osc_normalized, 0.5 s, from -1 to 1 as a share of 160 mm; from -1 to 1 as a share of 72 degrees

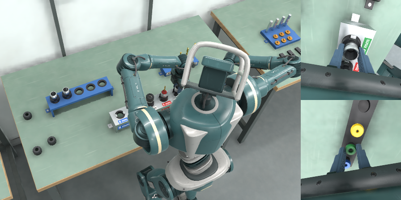R 322 -382 844, 1 1 -100, 86 50 1, 25. L 351 -115 912, 0 1 -100, -100 -1 0, 32. Base. Camera -480 543 2307, 49 -29 -82, -44 -90 6

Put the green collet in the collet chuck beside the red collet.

[0.001, 0.001, 0.019, 0.000, 0.000, 0.000, 0.72, 0.000, 0.002, 0.013, -0.002, 0.000, 0.022, 0.17, 0.000, 0.000, 0.000]
